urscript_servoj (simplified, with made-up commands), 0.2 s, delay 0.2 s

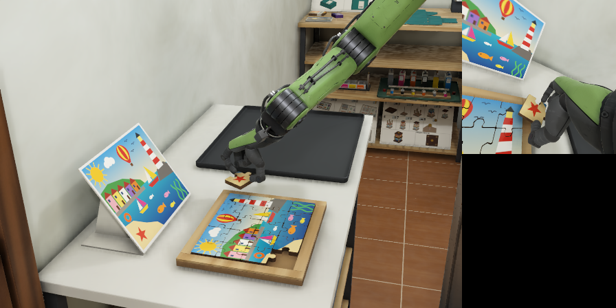R joints -2 39 81 -87 100, 355 -539 52, -1 -4 -100, -20 -98 4, 28, tips 17 18 107, 16 76 108, 7 45 63, -10 43 56. Torso joints 854. Base. Camera 1347 43 623, -78 -48 -40, -51 86 -3
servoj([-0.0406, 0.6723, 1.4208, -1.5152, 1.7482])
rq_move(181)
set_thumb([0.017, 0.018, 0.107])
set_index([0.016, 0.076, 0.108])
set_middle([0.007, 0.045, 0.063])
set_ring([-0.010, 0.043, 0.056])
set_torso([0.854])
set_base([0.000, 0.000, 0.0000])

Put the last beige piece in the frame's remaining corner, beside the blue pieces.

servoj([-0.0374, 0.6687, 1.4211, -1.5174, 1.7461])
rq_move(222)
set_thumb([0.017, 0.026, 0.105])
set_index([0.017, 0.068, 0.105])
set_base([0.000, 0.000, 0.1052])
